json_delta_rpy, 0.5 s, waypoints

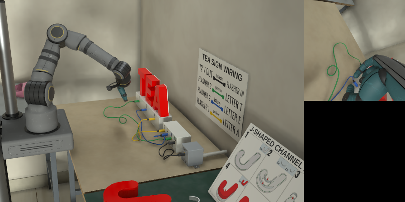R 452 92 158, 26 -1 -96, 4 100 0, 10, tips 14 24 90, 15 55 91, 6 37 62. Base. Camera -7 -1552 839, 32 87 -37, 94 -33 2

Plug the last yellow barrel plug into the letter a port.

{"done": true}
